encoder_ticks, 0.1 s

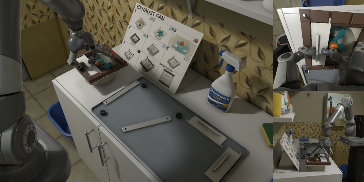R joints -40 33 -8 101 -11 50 30, 540 303 98, 6 -1 -100, 97 -21 6, 15, tips 0 -21 157, 30 123 159, 0 18 160, -30 120 162. Torso joints 782. Camera 26 -464 809, 53 47 -71, 65 -76 -2
1598,2428,1959,3197,1928,2621,2394,15,0,-21,157,30,123,159,0,18,160,-30,120,162,782

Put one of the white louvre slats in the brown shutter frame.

1596,2408,1954,3203,1922,2638,2397,20,0,-26,160,30,126,156,0,18,160,-30,125,157,782
